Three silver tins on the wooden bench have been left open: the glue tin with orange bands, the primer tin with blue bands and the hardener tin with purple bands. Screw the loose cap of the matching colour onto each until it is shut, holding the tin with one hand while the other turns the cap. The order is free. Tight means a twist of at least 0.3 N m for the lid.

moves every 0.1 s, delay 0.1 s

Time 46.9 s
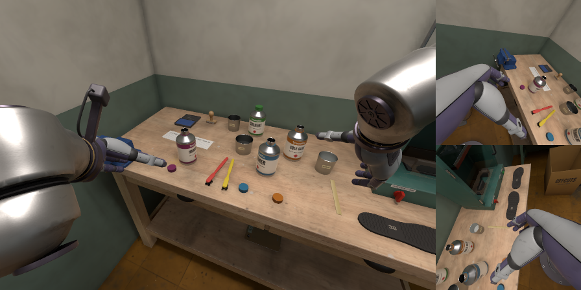C536 R567570334489563577579553468105t516488636i528615637m506616638r482616634 L451570328550567555585476452106t517512636i528385637m506384638r482384634

hold
R496505504498499499500t500506501i499494501m500494500r501494500 L502503504499502499500
R489512510495496497500t500511501i499489501m500488500r501488500 L506508509497505497500
R482520517491493495500t500511501i499487500m500488500r501488500 L510514516496509496500
R477527522488491494500t500512500i499489500m500488500r501489500 L514519521496513494500
R473531526487490494500t500511500i499490500m500488500r501489500 L517523526497515493500
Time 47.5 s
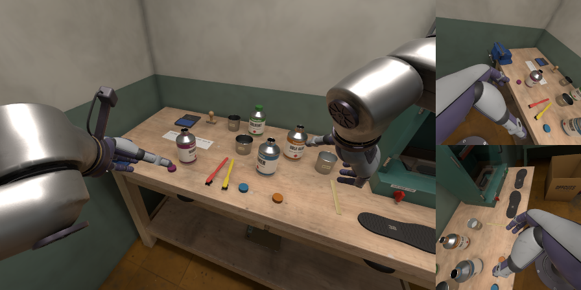C536 R561577339487571569584545469088t517499637i527603638m506604638r483604634 L455574333558567547578470445106t517512636i528385637m505384638r482384634

R472533527486490493500t500511500i499489500m500488500r501488500 L518525528499516492500
R471533528486489493500t500504500i500497500m500499500r501494500 L519527529501516491500
R471533527486489493500t501515499i499491499m500496499r500496500 L520527528504515491500
R471533527486489493500t500503500i500498500m500497500 L521528530506514492500
R471533527486490493500t500508500i500494500m500495500 L521529530508513492500
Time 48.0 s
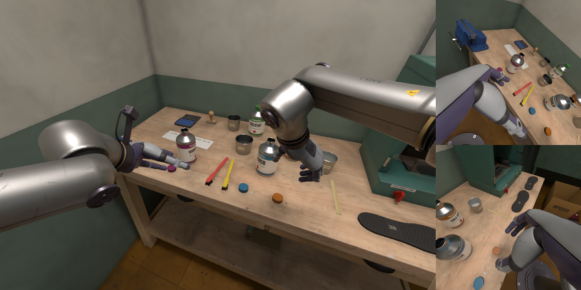C536 R545596352486589544594526478061t517515637i526590638m506594638r484593634 L467588348578556527553462424106t517512636i528385637m505384638r482384634

R472532526487490494500t499496500i500501500m500498500r500499500 L521528529510512492500
R473531525488490494500 L520527528512509493500
R475529523489491494500t500496500 L519526527513507495500
R473531526488490494500 L520527528515505496500
R471533527487490494500 L521529528516503497500
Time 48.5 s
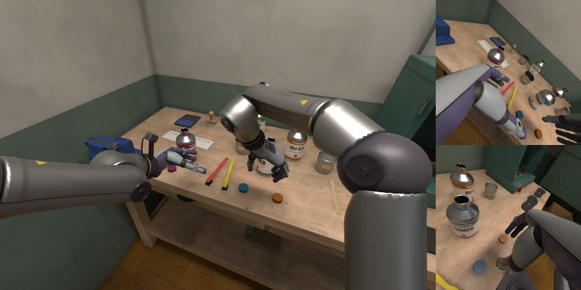C536 R530613365492598519599510491061t516513637i526590638m505590638r485591634 L479603363589541521533475409106t517512636i528385637m506384638r482384634

R474534524487490494500 L520526525516501499500
R479533519489491494500 L518522521514500500500
R489527510495495497500 L513515515511499500500
R496520504499498499500 L508510510507499501500
R500510501 L504505503503499501500
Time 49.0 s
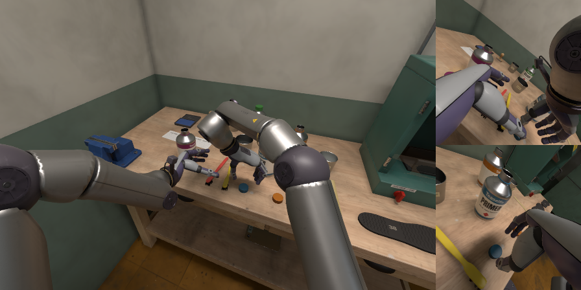C536 R520630374500600500600500505061t517512637i526590638m505590638r485591634 L488614375589534529531498405106t517512636i528385637m506384638r482384634

R500503500500500500500 L502502501
hold
R500500500 L500500500
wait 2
R500507500 L500500500
R499515500
